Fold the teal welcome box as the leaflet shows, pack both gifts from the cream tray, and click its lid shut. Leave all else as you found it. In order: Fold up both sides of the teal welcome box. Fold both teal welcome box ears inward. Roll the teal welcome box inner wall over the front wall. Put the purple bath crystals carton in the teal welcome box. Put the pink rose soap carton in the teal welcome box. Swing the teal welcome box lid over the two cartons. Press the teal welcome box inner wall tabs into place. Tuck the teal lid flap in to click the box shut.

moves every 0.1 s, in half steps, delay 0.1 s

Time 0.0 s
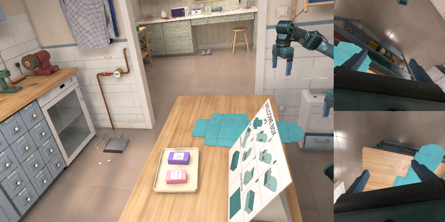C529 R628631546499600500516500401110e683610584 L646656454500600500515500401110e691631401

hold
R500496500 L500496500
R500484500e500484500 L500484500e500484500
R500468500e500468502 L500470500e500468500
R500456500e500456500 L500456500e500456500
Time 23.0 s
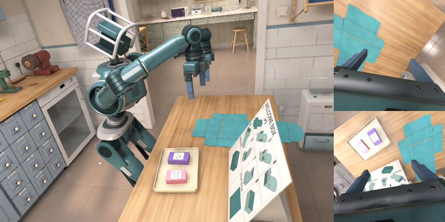C529 R513606466500600499556500583110e445578453 L534629554500600501495499600110e511596622

R536566528498606500500e524508514 L534532476500398500500e500498472
R536568532500606500500e528510516 L534536476500400500500e504508470
R536572532500606500500e530514516 L532538476500400500500
R536572530500606500500e534520514 L532540474500398500500
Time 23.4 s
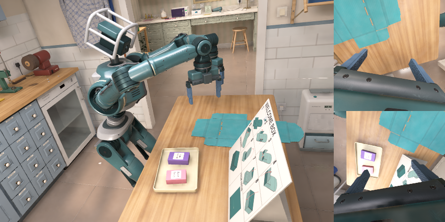C529 R520620472498600499598502518110e450579456 L541636549498600501427498569110e510594616

R536574530500606500500e532520514 L532540474500398500500
R536574530502608500500e532518518 L530542474500398500500
R534574530502606500500e530518520 L528542476500398500500
R534572528500606500500e530518522 L528540476498398500500
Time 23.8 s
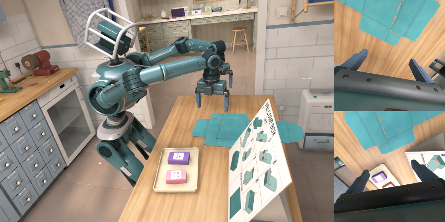C529 R528636478497600502581503442110e458583460 L547645543497600500400497498110e511597608

R532570526500606500500e528520520 L526540476498398500500
R528564524502604498500e526528510 L524538480498400502500
R524556520502606498500 L520534482498400502500
R520546516502600498500 L516526484498406500500
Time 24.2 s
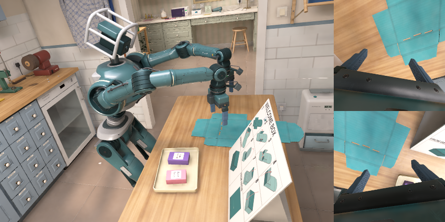C529 R535651484499600504515504401110e464588464 L553654538497600497429496429110e510601601

R512526510500562500500e510512506 L510514492500440498500
R504508504500522500500 L504504498500478500500
hold
hold
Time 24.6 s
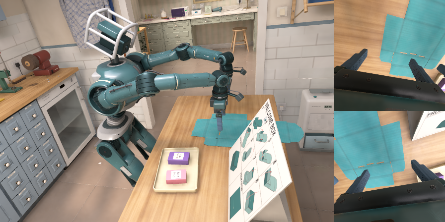C529 R538657486501600504468504405110e467591465 L555657536499600496468496405110e510603598

hold
L500500500
R500514498 L500516496
R500540496 L498544492
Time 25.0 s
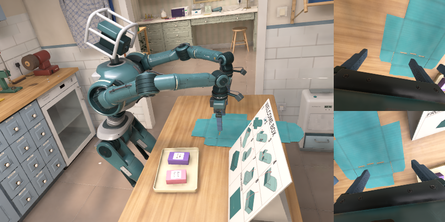C529 R538657486501600505468505405110e466591465 L555657536498600496468495405110e510603598

R502564494 L498566490
R502574494 L498576488
R502574494e510548490 L498578488
R500568494e508546490 L496572490500500498500
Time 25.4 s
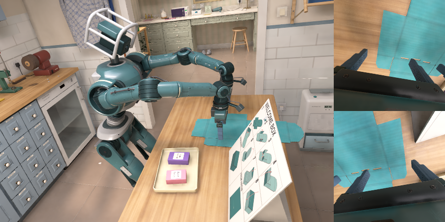C529 R539671485501600504468505405110e468597464 L555672534498600496468496405110e511609597

R500556496 L496558490
R500540498 L498542494
R500524500500498500500 L500526496
R500510500 L500510498500498500500
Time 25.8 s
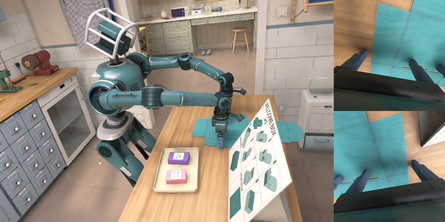C529 R539682484501600505468505405110e470604463 L554683532499600496468496405110e511616595

hold
R502506500500500500500
hold
hold
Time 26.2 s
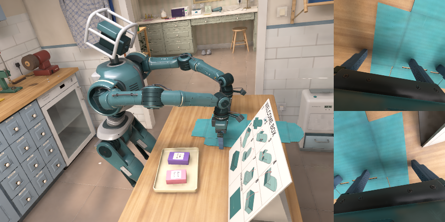C529 R539682484501600503468503405110e470605463 L554683532500600497468497405110e511617594

R506502508 L498504490
R508500516 L496500480
R508500520 L494500476
R506500518 L494500480
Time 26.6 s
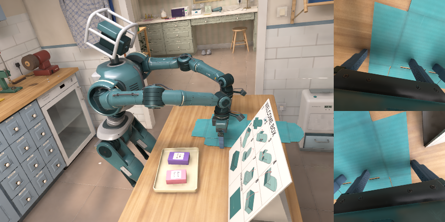C529 R540682486501600503468503405110e471605464 L554683530499600497468497405110e510617592

R504498512498500502500 L496498488502500500500
R504494514496498502500 L496494488504502498500
R504490514494498502500 L494490486506502498500
R504484516494498502500 L494486484506502498500
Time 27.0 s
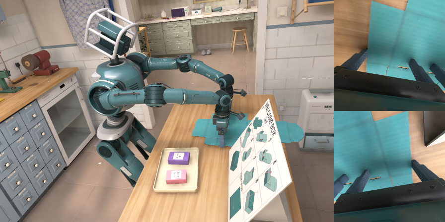C529 R540682487499600499468499405110e472604466 L554683529501600501469501405110e509617589

R506474520500498500500 L492476482500502500500
R506466522508500496500 L490466478490500502500
R506462526514500494500 L488462476484500504500
R506468524516498494500 L488470478484502506500
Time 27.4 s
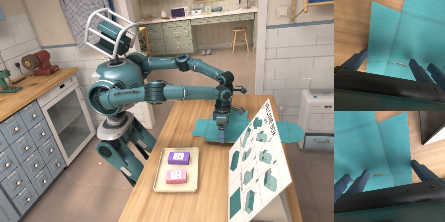C529 R540676488499600498468498405110e472602468 L553677528501600501469502405110e508615586

R498498500 L498496500
R488526464506500500460 L514524534494500502460
R486530456508502498460 L516530544492500502460
R488520462512500496460 L512520538488500504460
